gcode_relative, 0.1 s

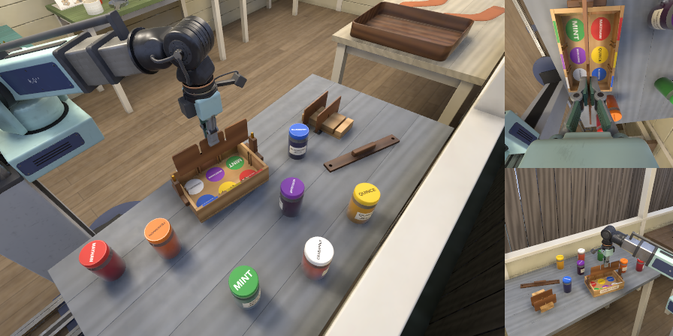R 284 -516 181, 0 0 -100, -20 -98 0, 3. Base. Camera 10 -925 621, 46 46 -76, 66 -75 -6

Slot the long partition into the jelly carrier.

G91 G1 X-0.1 Y-0.1 Z-13.1 A0.0 B0.0 C0.0 S0.0
